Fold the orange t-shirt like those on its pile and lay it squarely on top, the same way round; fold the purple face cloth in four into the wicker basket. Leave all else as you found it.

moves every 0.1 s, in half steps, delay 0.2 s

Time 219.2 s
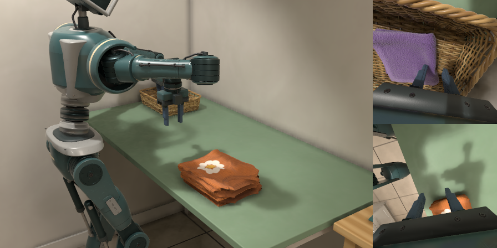C521 R486652642500600500585500553050e512582574 L463682826510599507446500584036e406607772

L502460492
L502454492
L505452491
L505452489
L506454487
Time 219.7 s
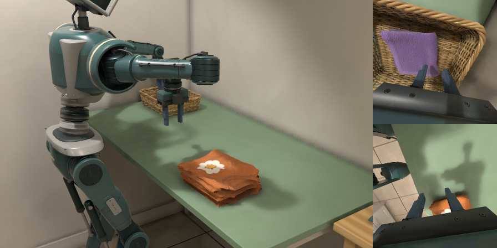C521 R486652642500600500585500553050e512582574 L464670825510599507446500584036e400601775

L506456487
L506460487
L506466487
L509468484498500501500
L510470482
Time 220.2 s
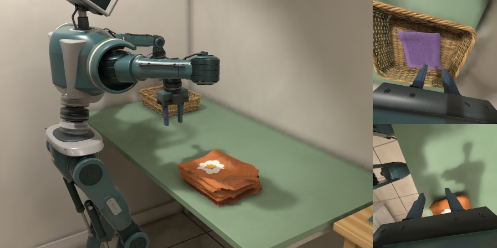C521 R486652642500600500585500553050e512582574 L465659821510599507446500584036e397596777

L510472482499500502500
L509476484499500502500
L505486489
hold
hold
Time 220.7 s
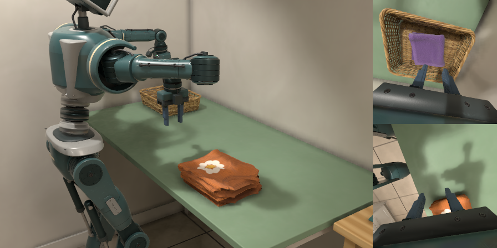C521 R486652642500600500585500553050e512582574 L468652817509599506446500584036e398594777

hold
L515492473500500500540e500492500
L527482446500500500540e504488501
L529478434500500500540e499486502
L525482432499500502540
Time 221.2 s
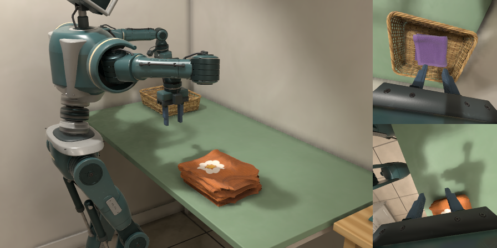C521 R486652642500600500585500553050e512582574 L471649810509599506446500584049e398592777

L522482434498500501540
L522480434498500499540
L518482434500500500538
L516482434499500502500
L514484435498500501500
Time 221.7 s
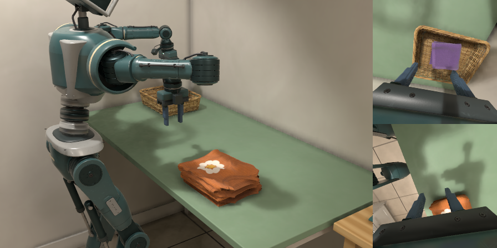C521 R486652642500600500585500553050e512583574 L477645793508600506446500584090e398590777

L512486435
L509488436e509490499
L507488435498500501500
L503488434
L500488433
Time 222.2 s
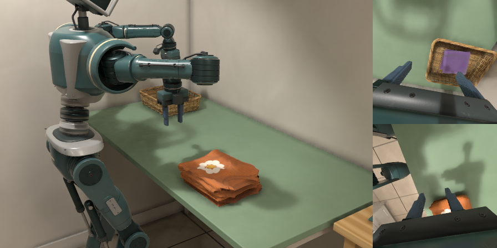C521 R486652642500600500585500553050e512582574 L480640773507600504446500584110e401588776

L496488432499500502500
L494488431
L490490430498500501500
L486490429
L484492428497502503500e509490497
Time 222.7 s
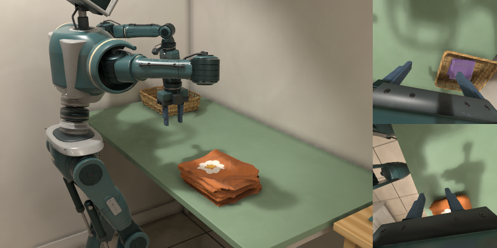C521 R486652642500600500585500553050e512582574 L478637756506600504446500584110e403588776

L482492428
L478492428499500504500
L476492428
L474492427498500501500
L472494433
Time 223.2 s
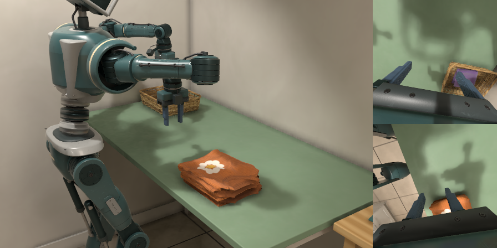C521 R486652642500600500585500553050e512582574 L473635737504600503446499584110e407586774

L481498459498500501500
L494500486
L501500498
hold
hold
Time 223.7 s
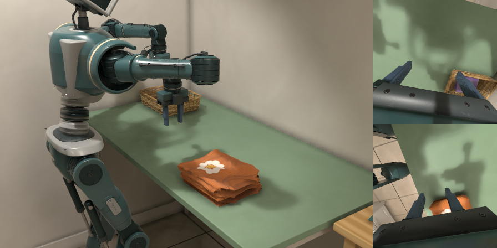C521 R486652642500600500585500553050e512582574 L469634727503600502446500584110e409586773

hold
hold
hold
hold
hold
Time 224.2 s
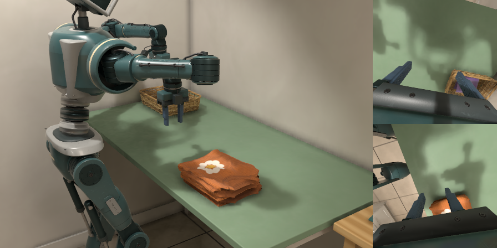C521 R486652642500600500585500553050e512582574 L469634727503600502446500584110e409586773

hold
hold
hold
hold
hold
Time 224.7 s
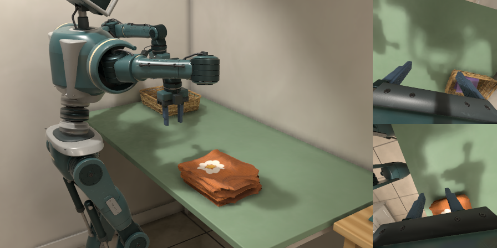C521 R486652642500600500585500553050e512582574 L469634727503600502446500584110e409586773

done
